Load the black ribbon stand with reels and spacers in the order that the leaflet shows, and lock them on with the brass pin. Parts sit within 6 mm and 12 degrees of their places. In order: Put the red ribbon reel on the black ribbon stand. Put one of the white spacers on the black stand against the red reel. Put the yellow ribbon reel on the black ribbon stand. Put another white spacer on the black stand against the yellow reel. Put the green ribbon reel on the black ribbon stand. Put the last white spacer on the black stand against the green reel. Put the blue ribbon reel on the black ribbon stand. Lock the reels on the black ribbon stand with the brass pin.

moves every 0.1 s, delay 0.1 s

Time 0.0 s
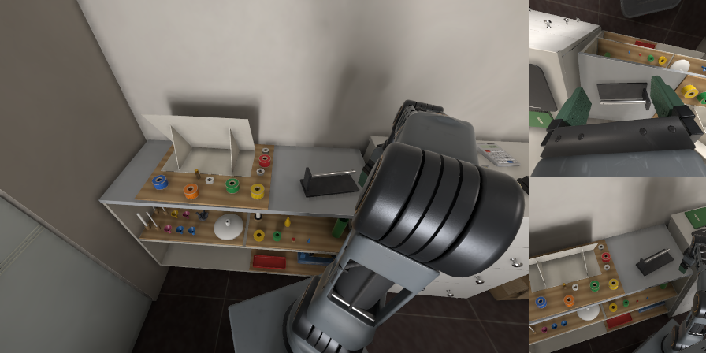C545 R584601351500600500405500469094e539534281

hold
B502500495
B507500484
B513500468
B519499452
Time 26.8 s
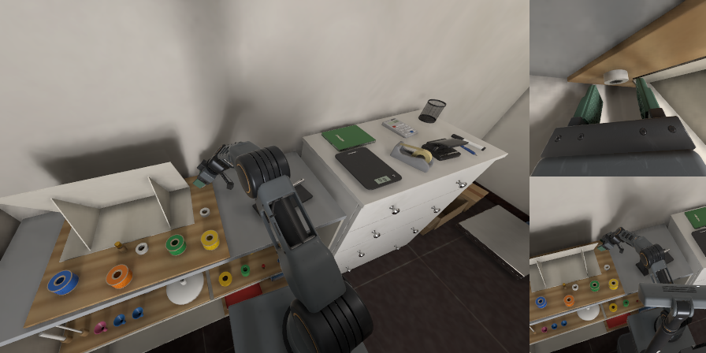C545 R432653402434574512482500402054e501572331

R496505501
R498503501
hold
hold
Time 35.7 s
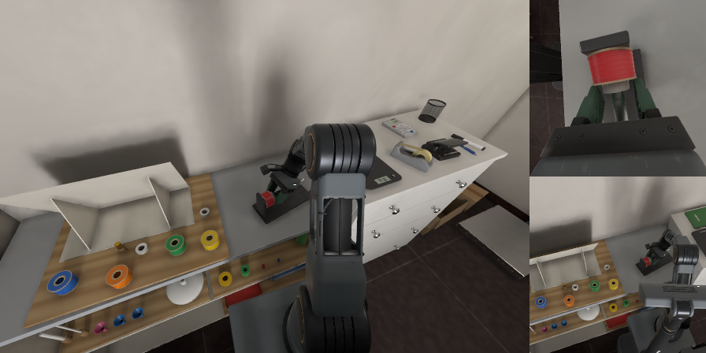C545 R511645373456585470444501583048e533550320

R501490500
R502484501501500500500
R502480501502499499500
R498479498503498497500
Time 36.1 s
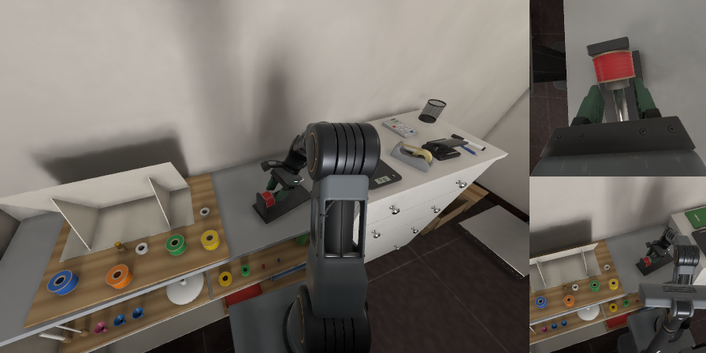C545 R511640373457585471444500583048e533548318

R493479494505497496500
R487484490509495494500
R482489486511493492500
R478493482512493491500
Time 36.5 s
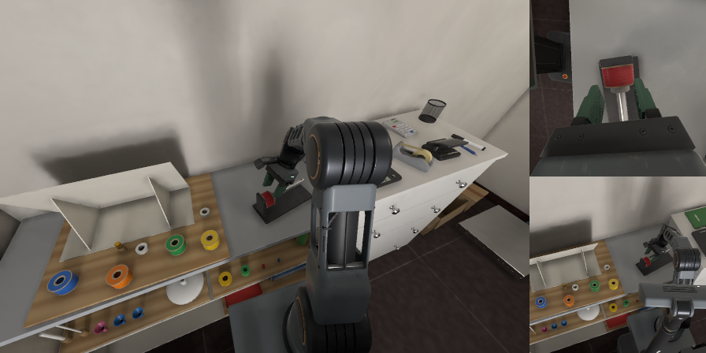C545 R507632370465591478439496579048e531543310

R476495480513493490528
R476496478513492490500
R475497478514492490500
R475499478514493490500
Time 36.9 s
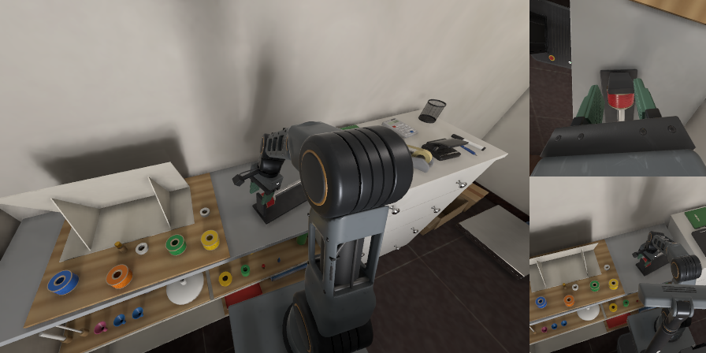C545 R497630361481598494429491570049e527537296

R475502478513492490500
R474505478513492490500
R474508478513492490500
R474510477513492490500
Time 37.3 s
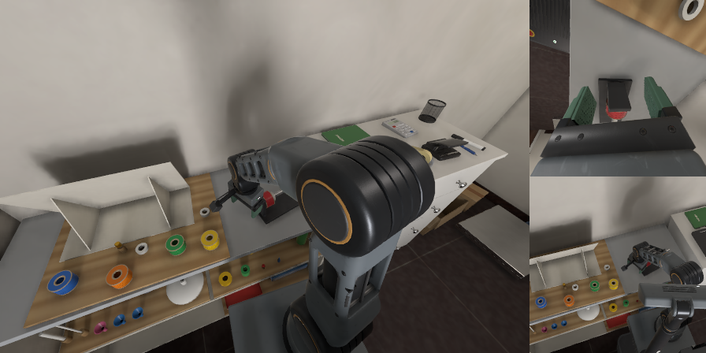C545 R485631351496599514420489559076e526535285

R475510477513493491500
R475510477513493491500
R474510477514493490500
R473510476514492490500
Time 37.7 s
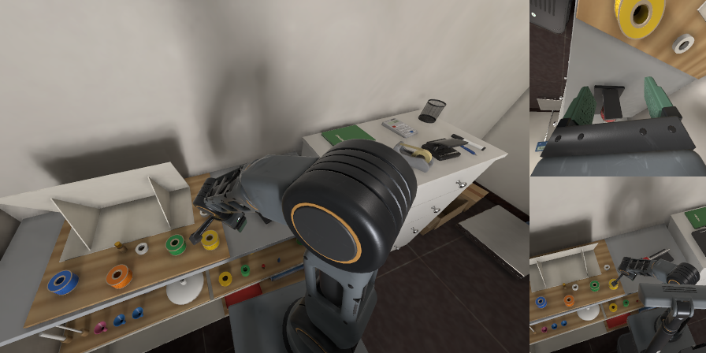C545 R472636339509593536411491545076e520535282

R473509476513492491500
R474509477513493491500
R474510479512494491500
R476510482510494492500
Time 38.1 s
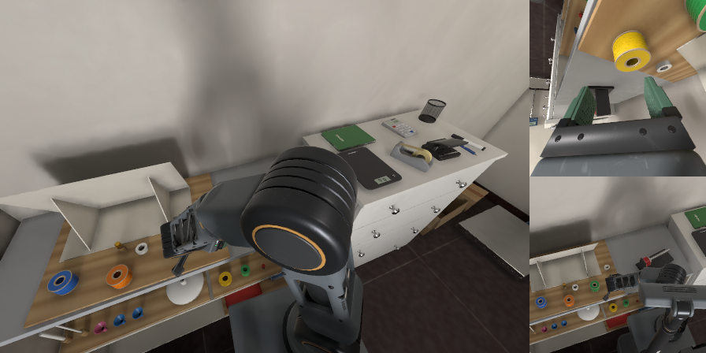C545 R460640329516582555406496534076e508538281

R481508486508495494500
R487506491506497496500
R491504495504498498500
R496502498
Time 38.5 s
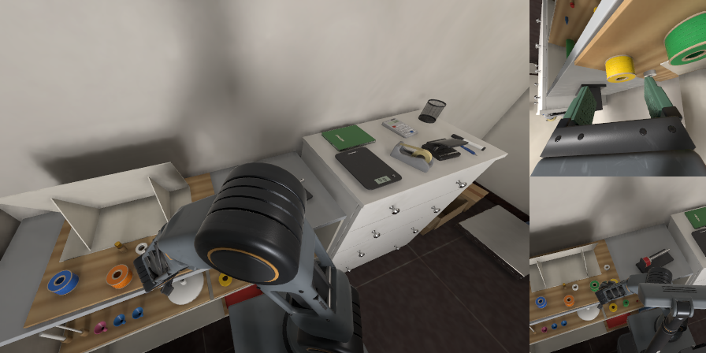C545 R454643324519574564404499528076e499542280

R498501499500499499500
hold
R500500500500500500500
hold
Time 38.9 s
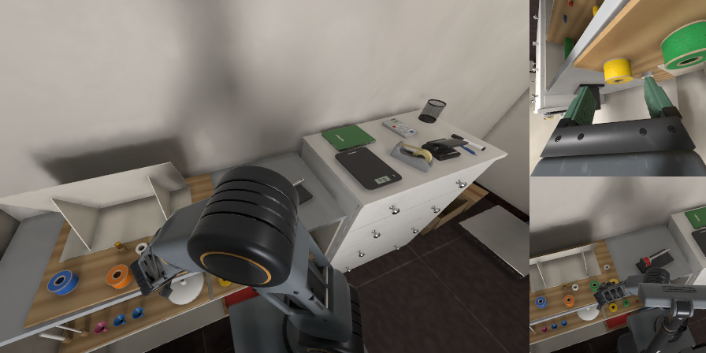C545 R453643324519574564404500528076e499542280

hold
hold
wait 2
R501503503
R501507506
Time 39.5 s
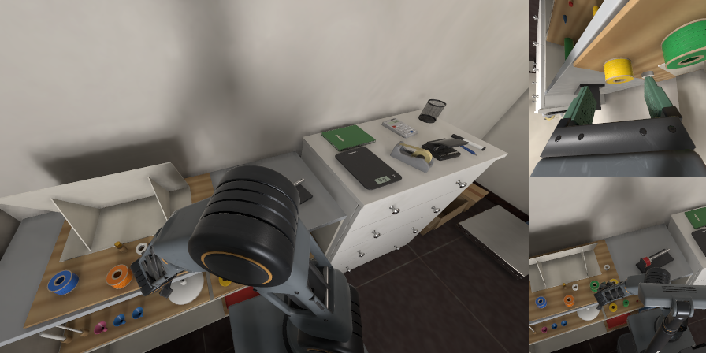C545 R454644324518574564404500528076e499542280

R502512511
R503515514
R504517515
R504516514
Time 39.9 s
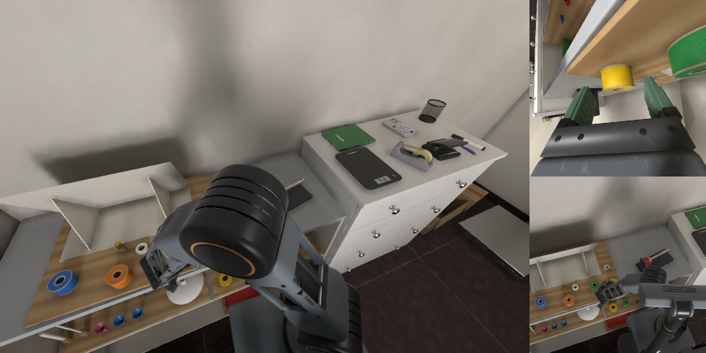C545 R455649329519574564404500528076e496544282

R503512511
R502508508500500500477
R502506505
R501503503
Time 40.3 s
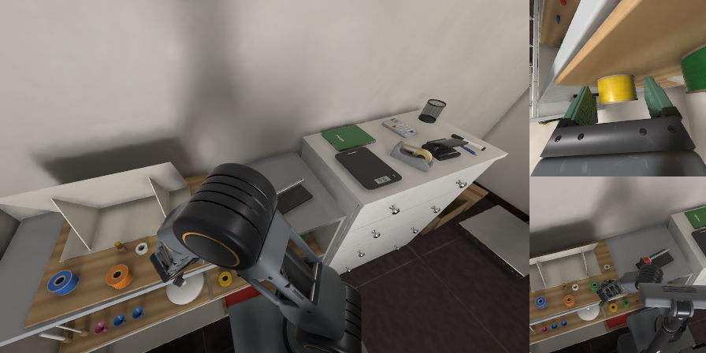C545 R456654333519574564404500528076e492547286

hold
R500500500
hold
hold
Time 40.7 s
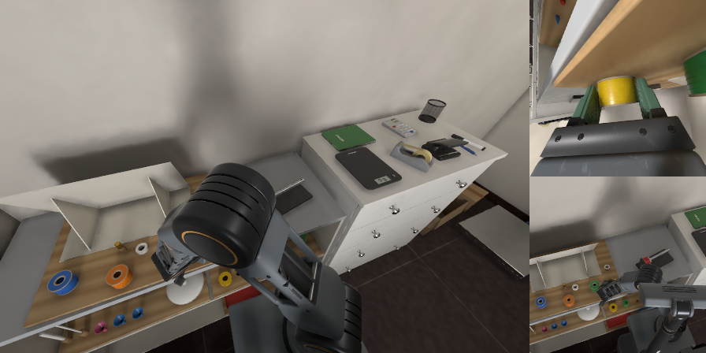C545 R456655334519574564404500528056e492547286

R500500500500500500495
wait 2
R501497501
R502493502
R504487506498501501500
R508481511497502503500
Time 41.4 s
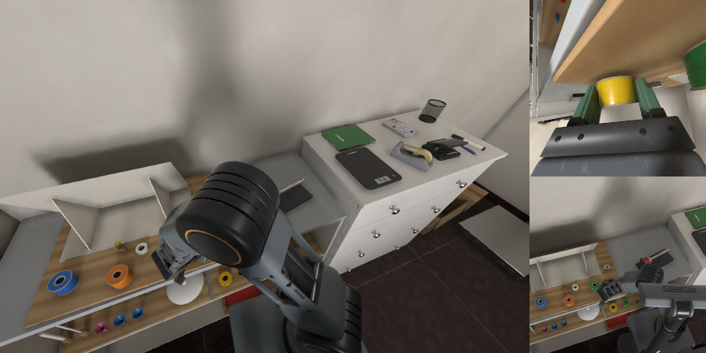C545 R457652335519575563404500528056e495545286

R513474518495503504500
R517469523493503505500
R520467528492504506500
R523467530491505507500
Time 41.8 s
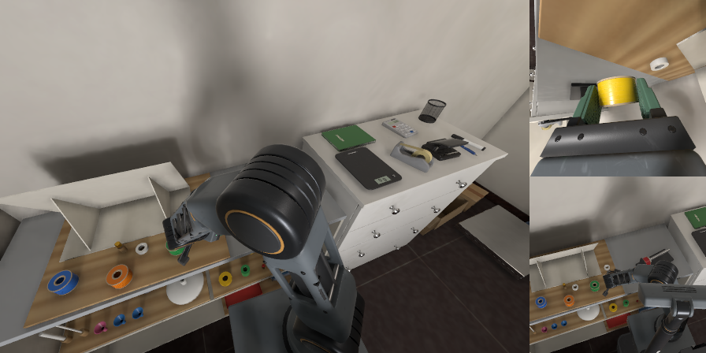C545 R462641343516581556405496532056e505540287

R525467532489505508500
R528469532489506508500
R531473531489506509500
R534477529488506509500
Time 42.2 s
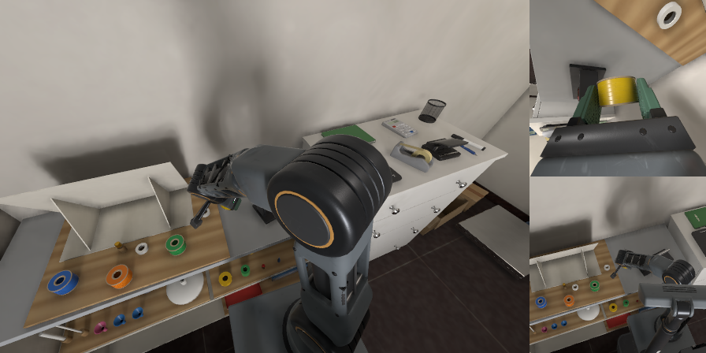C545 R474627357510591541409491542056e519536286

R537481528487506509500
R540485527487506509500
R542490526487506509500
R544492526487506510500
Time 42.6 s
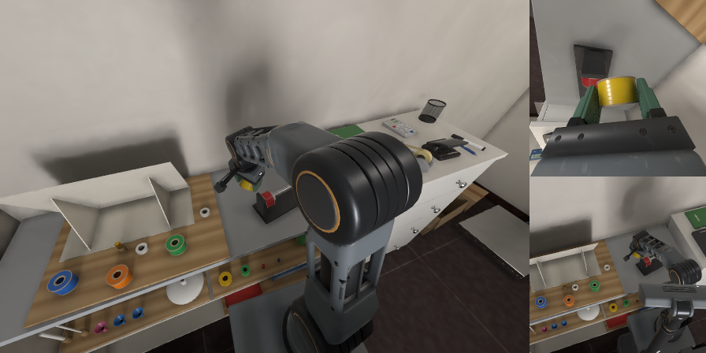C545 R491619370499598522416487552056e525535288

R544495527487506510500
R544498526486506510500
R544501526486507510500
R544503526486507510500
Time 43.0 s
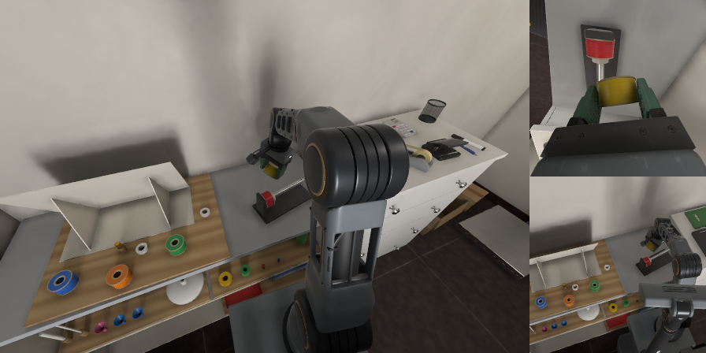C545 R511617381484599502423487563056e529538299

R544506526486507510500
R544510525486507510500
R542515523486507510500
R540520521486506510500
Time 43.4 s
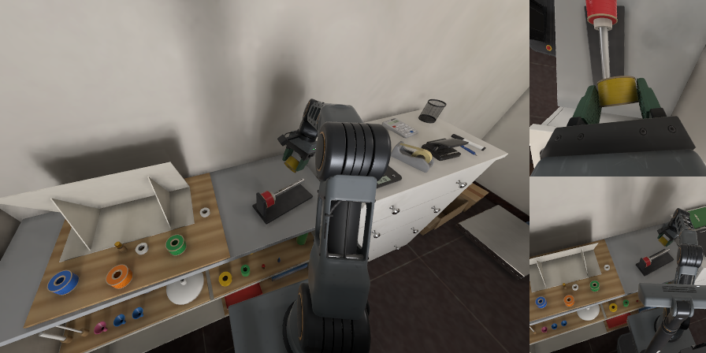C545 R532622394466592481434491574056e539551322

R535525516487506510500
R529529510488507509500
R521529503489506508500
R513526499491504506500
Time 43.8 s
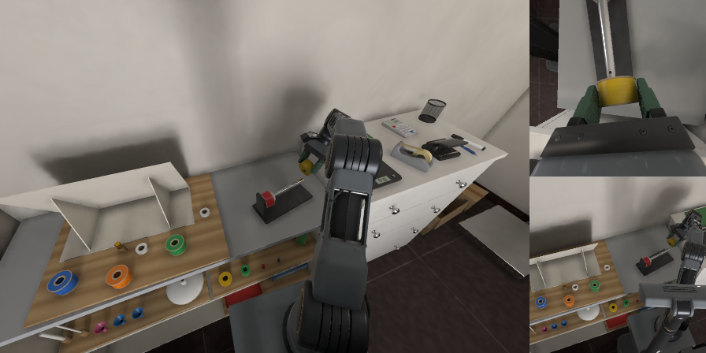C545 R545634398451581468442497581056e549568336

R506519497494503504500
R502512497497502502500
R501506497499501501500
R500503498499500501500
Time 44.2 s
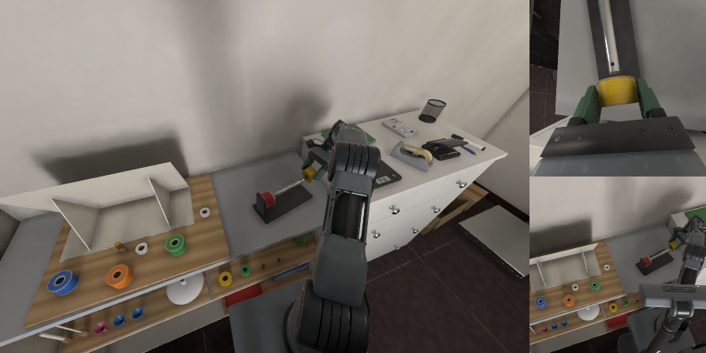C545 R547640397447577465444500583056e551572338

hold
hold
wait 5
R499501500500500500509
R498502499
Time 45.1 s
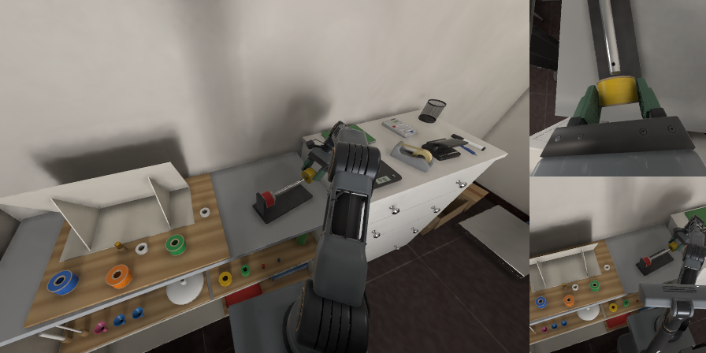C545 R547640397447577464444500583056e551573338

R497502498
R495502497
R493502495
R491502494
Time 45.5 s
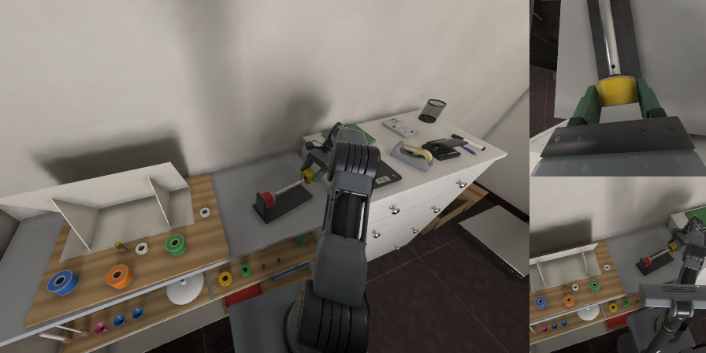C545 R546641396447577464444500583056e551572338

R489501493
R487501491
R484501489
R479501486
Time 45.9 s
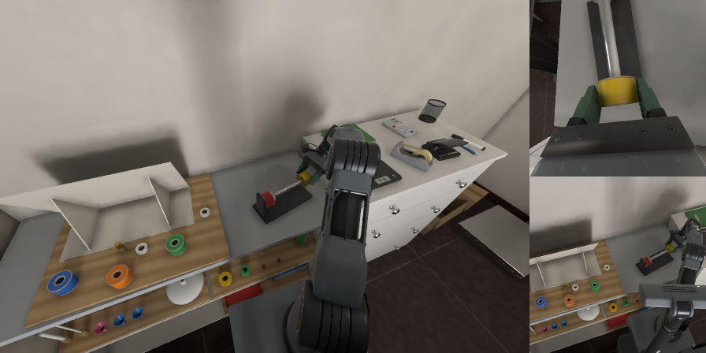C545 R541642393447577464444500583056e549568336

R474500482
R471500480
R468500479
R467500478
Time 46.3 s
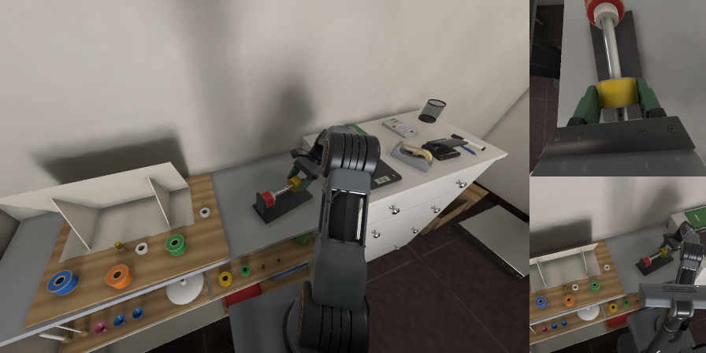C545 R530642386447577464444500583056e543561331

R469500479
R474500482
R480500487
R487500491
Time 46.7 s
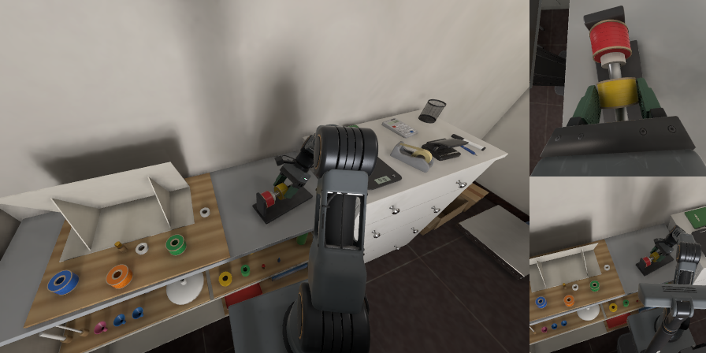C545 R517642377447577464444500583056e537554326

R492500495
R496500498500500500514
hold
hold
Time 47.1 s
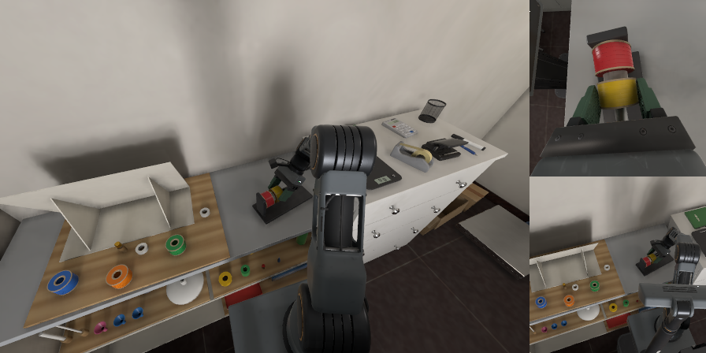C545 R513642374447577464444500583056e536553324

hold
hold
hold
hold
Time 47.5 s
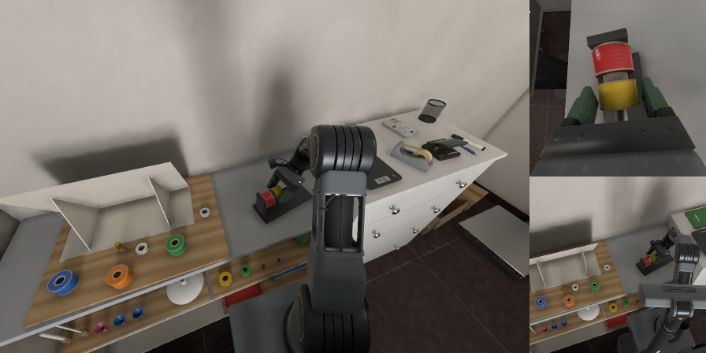C545 R513642374447577464444500583070e536553324

hold
R501495500
R502490501
R502484501
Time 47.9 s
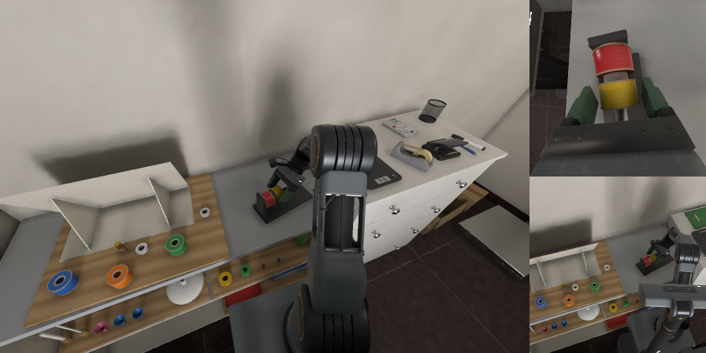C545 R513641374447577464444500583070e536552324

R501479500501499500500
R496477497504497499500
R489479493506495498500
R480483488509492497500
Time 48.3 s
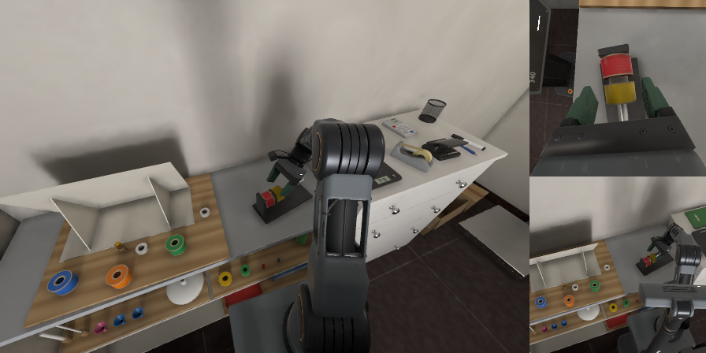C545 R512632373449579466442497581070e535549319

R473488484512491497500
R468491481513490496500
R465493480514489495497
R463494480515489496509
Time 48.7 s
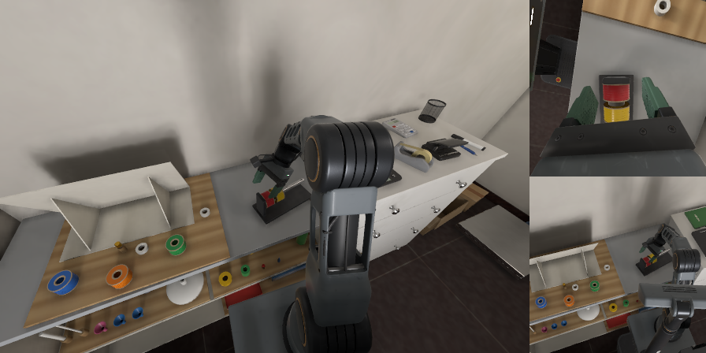C545 R500627366458587474430487570070e530542308

R462494480515489496500
R462496480514489496497
R461498481514489496500
R461501481514489496500
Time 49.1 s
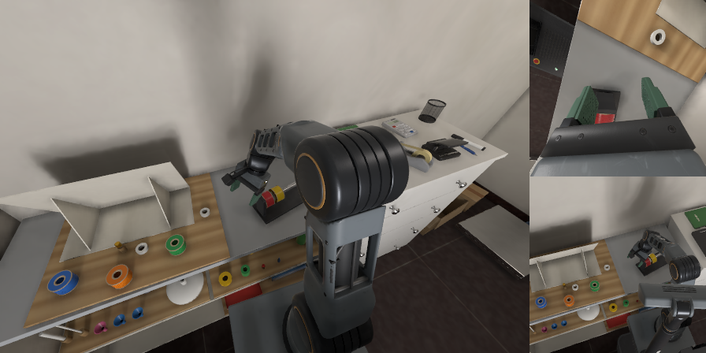C545 R480625356468594490417477551069e525537292

R461503480514489496509
R461505481514489496500
R461507481515489496500
R460508481515489496500
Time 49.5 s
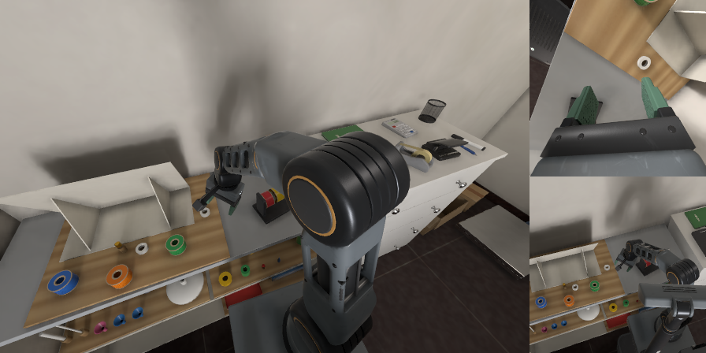C545 R465627349474596504409474533069e523536288

R460508480514489496500
R461509481514489496497
R461511482514488496509
R461511482514488496500
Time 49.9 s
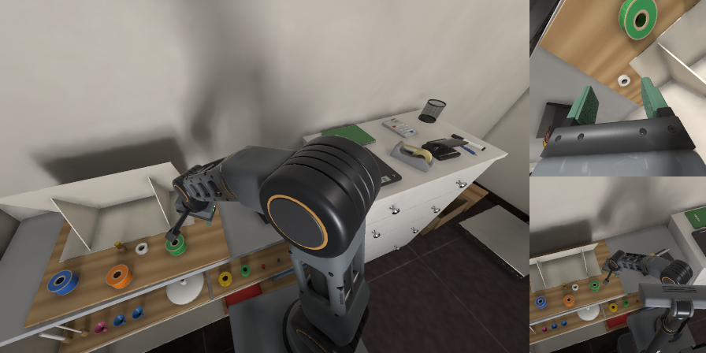C545 R448630340478595521404475511068e517536286

R460511482515489496497
R460511483515489497500
R461512483514489496500
R462512484514489496500
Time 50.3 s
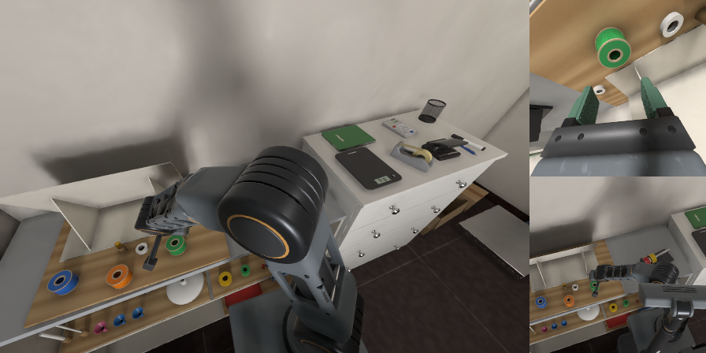C545 R430636332478590538402481489067e506540285

R462511484515489496500
R463511484514489496497
R465510485513490497500
R471508488512491497497
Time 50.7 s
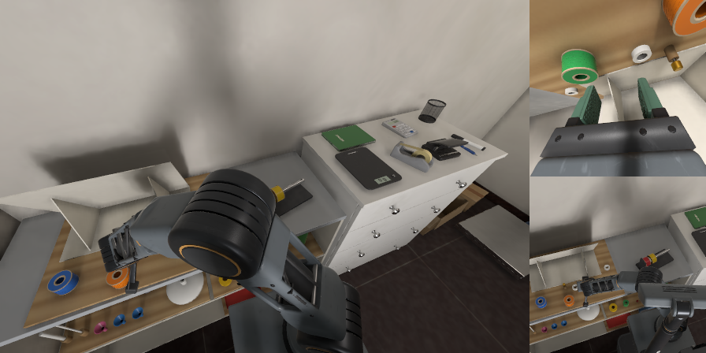C545 R412641324476580554405493469059e489548282

R478506491510493498500
R485504494506495499497
R491503496504497499500
R495501498502498499500
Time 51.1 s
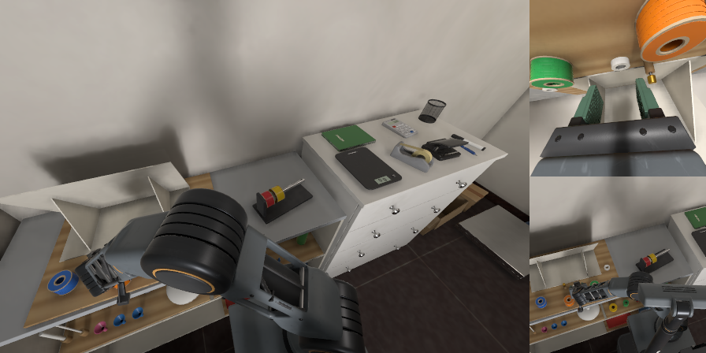C545 R405643321473575561408499461053e484552280

R498501499
hold
hold
R500499500500500500504
hold
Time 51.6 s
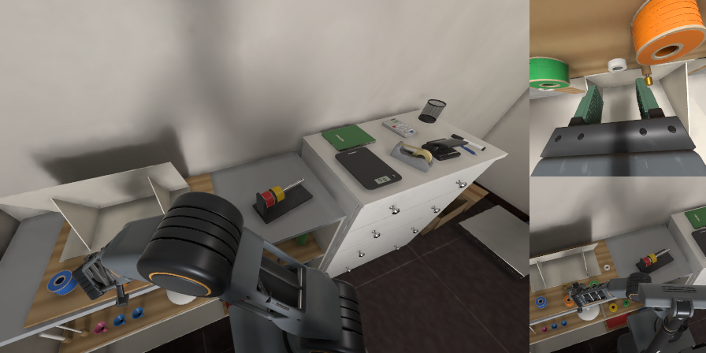C545 R404644320473575561408500460053e483553280

hold
hold
R500500501500500500497
hold
hold
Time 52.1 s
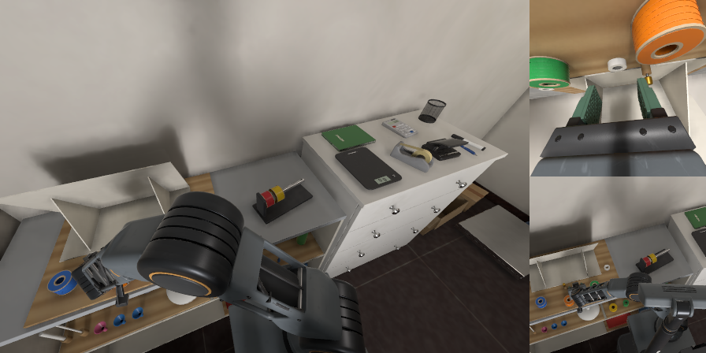C545 R404643320473575561408500460057e483553280

R500500500500500500496
hold
hold
R499503502
R498507506
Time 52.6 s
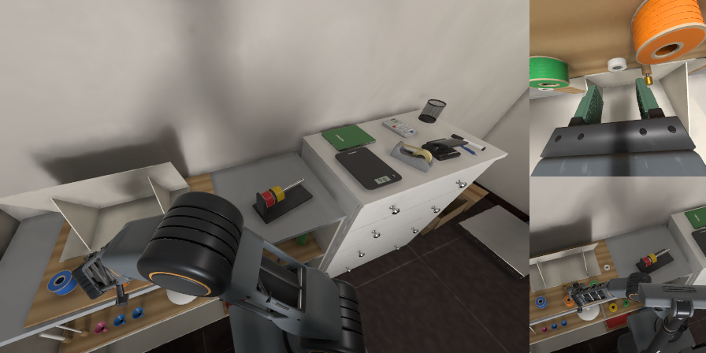C545 R404643320473575561408500460053e483553280

R495512511500500500504
R493516514
R492517515
R493515514
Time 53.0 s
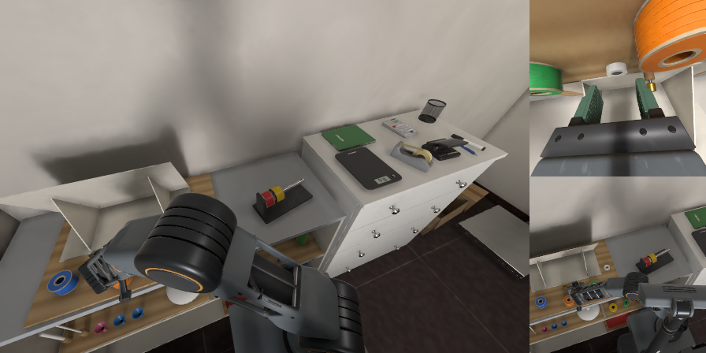C545 R401649325473575561408500460053e478558283

R495512511
R497509507500500501475
R498505505
R499503503
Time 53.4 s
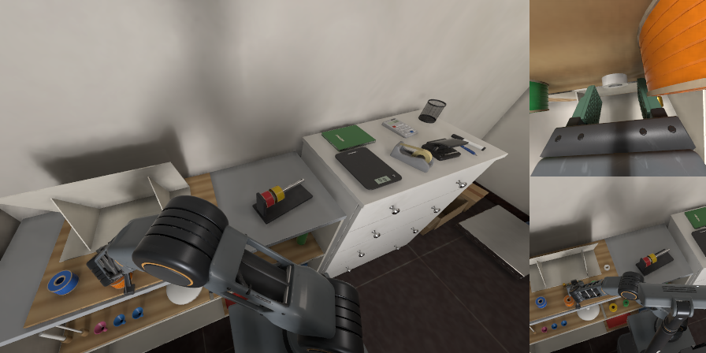C545 R399654330473574561408500460057e475561285

hold
hold
hold
R500500500500500500494
